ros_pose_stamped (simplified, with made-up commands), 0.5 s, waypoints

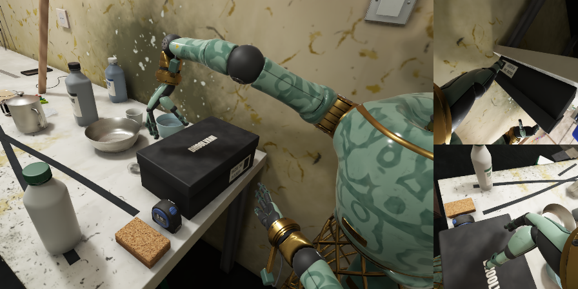R 404 -369 924, -34 45 -83, 83 -27 -49, 76, tips 13 -6 105, 17 81 107, 4 84 105. L 279 -173 830, 62 -78 7, 75 62 23, 24, tips 47 -87 62, 22 -119 83, 4 -128 85. Camera 496 181 1235, -32 -78 -54, -94 34 7
right_pose: {position: {x: 0.4041, y: -0.3693, z: 0.9239}, orientation: {x: -0.795, y: -0.530, z: 0.017, w: 0.294}}
right_gripper: {position: 0.0756}
right_thumb: {thumb_x: 0.0129, thumb_y: -0.0056, thumb_z: 0.1047}
right_index: {index_x: 0.0174, index_y: 0.0812, index_z: 0.1066}
right_middle: {middle_x: 0.0038, middle_y: 0.0841, middle_z: 0.1050}
left_pose: {position: {x: 0.2785, y: -0.1733, z: 0.8295}, orientation: {x: 0.367, y: 0.575, z: -0.239, w: 0.691}}
left_gripper: {position: 0.0238}
left_thumb: {thumb_x: 0.0470, thumb_y: -0.0874, thumb_z: 0.0621}
left_index: {index_x: 0.0223, index_y: -0.1192, index_z: 0.0833}
left_middle: {middle_x: 0.0037, middle_y: -0.1285, middle_z: 0.0853}

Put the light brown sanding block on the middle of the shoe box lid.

right_pose: {position: {x: 0.4744, y: -0.2514, z: 0.8834}, orientation: {x: -0.621, y: -0.753, z: -0.032, w: 0.216}}
right_gripper: {position: 0.0758}
right_thumb: {thumb_x: 0.0129, thumb_y: -0.0050, thumb_z: 0.1042}
right_index: {index_x: 0.0179, index_y: 0.0837, index_z: 0.1058}
right_middle: {middle_x: 0.0038, middle_y: 0.0845, middle_z: 0.1055}
left_pose: {position: {x: 0.2789, y: -0.1729, z: 0.8300}, orientation: {x: 0.367, y: 0.574, z: -0.241, w: 0.691}}
left_gripper: {position: 0.0240}
left_thumb: {thumb_x: 0.0471, thumb_y: -0.0876, thumb_z: 0.0622}
left_index: {index_x: 0.0225, index_y: -0.1211, index_z: 0.0802}
left_middle: {middle_x: 0.0037, middle_y: -0.1287, middle_z: 0.0850}
